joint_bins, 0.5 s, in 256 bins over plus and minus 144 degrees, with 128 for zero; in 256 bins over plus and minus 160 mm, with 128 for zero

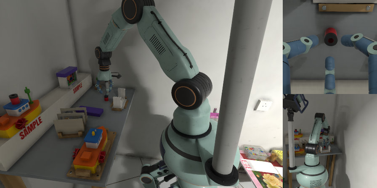R joints 34 31 96 8 45 -101, 415 -294 63, 1 0 -100, 48 88 0, 42, tips 0 -29 146, 25 14 146, -25 14 147. Torso joints 221. Base. Camera 111 515 495, 8 -88 -46, -99 -11 5

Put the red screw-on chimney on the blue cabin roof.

128 129 128 128 127 128 76 128 128 128 128 128 128 128 128 128 128 128 128 128
